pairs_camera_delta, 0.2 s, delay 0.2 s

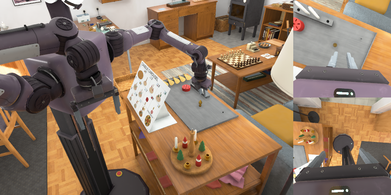R -145 62 651, 9 82 57, -85 36 -39, 110. L 345 -24 1260, 29 68 67, 62 41 -68, 28. Base. Camera 1651, -9 -82 -57

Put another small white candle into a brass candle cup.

R: position x=+0 y=+0 z=+0 | L: position x=+17 y=-42 z=+68 rotation rx=-1.5 ry=-13.5 rz=-9.7 | base forward=+0 left=+0 turn_left=+0.0
